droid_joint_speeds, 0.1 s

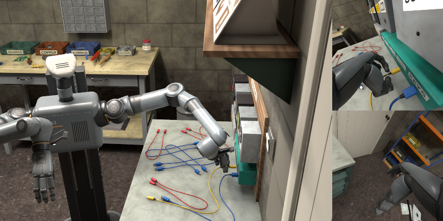R joints 80 58 -48 112 -113 95 -115, 503 -50 201, 0 0 -100, 100 0 0, 96, tips 17 -13 122, 29 106 123, 6 107 125, -18 107 121. L joints 48 105 -64 79 -107 101 -25, 374 672 72, 11 35 -93, 95 -32 -1, 4, tips 19 -32 107, 25 -61 109, 6 -44 70, -13 -41 62. Torso joints 563. Base. Camera 1569 189 1002, -88 16 -45, 19 98 -3

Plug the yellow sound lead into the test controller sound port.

[0.00, 0.00, 0.00, 0.00, 0.00, 0.00, 0.00, 0.00, 0.000, 0.000, 0.000, 0.000, 0.000, 0.000, 0.000, 0.000, 0.000, 0.000, 0.000, 0.000, 0.00, 0.00, 0.00, 0.00, 0.00, 0.00, 0.00, 1.00, 0.001, -0.027, 0.002, 0.001, 0.026, 0.000, 0.000, 0.000, 0.010, 0.000, 0.000, 0.000, 0.000, 0.000, 0.000, 0.00]
